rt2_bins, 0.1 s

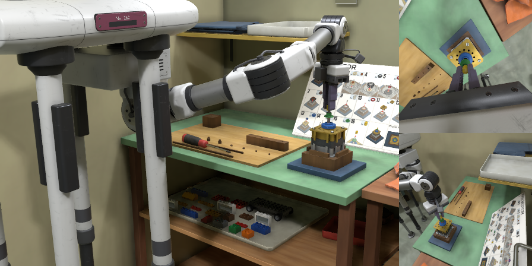R 663 -327 978, 0 0 -100, -48 -88 0, 13. Base. Camera -696 -983 1309, 73 62 -27, 64 -77 -2

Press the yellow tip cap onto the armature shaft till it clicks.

0 128 128 126 128 128 128 254 128 128 128
